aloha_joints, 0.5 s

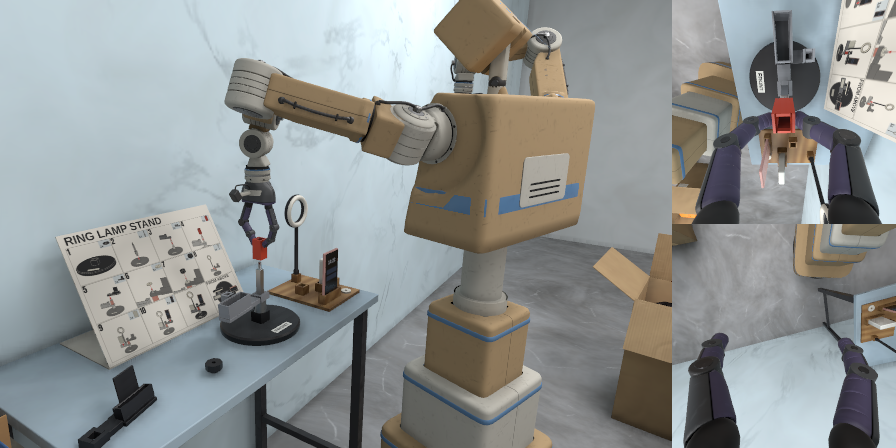R joints -24 146 46 99 -84 49 47, 352 -337 450, 1 0 -100, 0 100 0, 126, tips 0 -74 146, 0 74 147. L joints 120 55 -125 106 -75 13 -23, 366 401 227, 0 -1 -100, 94 34 -1, 18, tips 0 17 144, 0 -17 145. Torso joints 547. Base. Camera -589 962 555, 74 -62 -25, -64 -77 3
[2.092, 0.965, -2.190, 1.843, -1.305, 0.229, -0.400, 0.14, 0.000, 0.017, 0.144, 0.000, -0.017, 0.145, -0.422, 2.553, 0.802, 1.735, -1.468, 0.852, 0.828, 1.00, 0.000, -0.074, 0.146, 0.000, 0.074, 0.147, 0.547, 0.000, 0.000, 0.000]

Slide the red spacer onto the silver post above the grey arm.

[2.067, 0.951, -2.195, 1.821, -1.295, 0.225, -0.407, 0.02, 0.000, -0.015, 0.125, 0.000, 0.029, 0.113, -0.422, 2.553, 0.802, 1.735, -1.468, 0.852, 0.828, 1.00, 0.000, -0.074, 0.146, 0.000, 0.074, 0.147, 0.547, 0.000, 0.000, 0.000]
